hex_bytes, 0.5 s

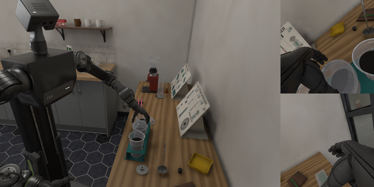R -189 529 377, 75 44 49, 58 -7 -81, 81, tips 13 -13 101, 18 93 102, 3 95 102, -10 95 100, -24 92 83. L 15 640 918, -1 100 -8, -99 0 11, 80, tips 12 8 104, 18 -84 105, 3 -84 105, -11 -79 102, -23 -79 90. Base. Camera 808, 1 43 90, 100 -2 0

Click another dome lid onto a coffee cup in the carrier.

429932B737CD4257C30007FF7E97FD7FE8107F98008098068008008008008008008277FA6398008008000007FE82F7F37FE7C27F38007C08008007758008017AC7D5800800800
